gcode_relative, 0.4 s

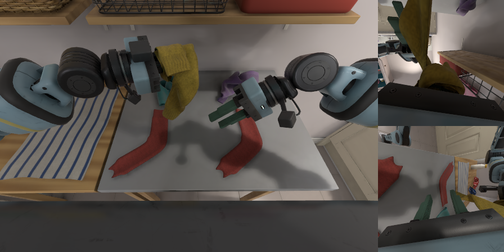R 421 -80 153, -11 77 -63, -14 62 78, 44. L 498 5 279, 34 -94 -7, 92 31 24, 3. Base. Head 0 56. Camera 189 0 467, 56 0 -83, 0 -100 0

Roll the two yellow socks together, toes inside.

T1 G91 G1 X4.3 Y4.6 Z-6.4 A0.8 B13.4 C-5.6 S44.4
T2 G91 G1 X0.0 Y0.0 Z0.0 A0.0 B0.0 C0.0 S0.0
